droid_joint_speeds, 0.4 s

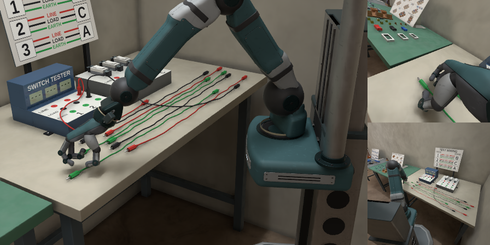R joints -19 25 112 3 32, 599 221 23, 1 34 -94, 99 -11 -3, 19, tips 17 23 106, 17 71 107, 7 44 74. Torso joints 477. Base. Camera 203 1272 667, 10 -90 -43, -99 -11 -1

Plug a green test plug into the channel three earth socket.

[-0.01, 0.12, -0.08, -0.04, 0.01, 0.88, 0.004, 0.012, -0.001, 0.003, -0.014, 0.000, 0.000, 0.000, 0.000, 0.000, 0.000, 0.000, 0.000]
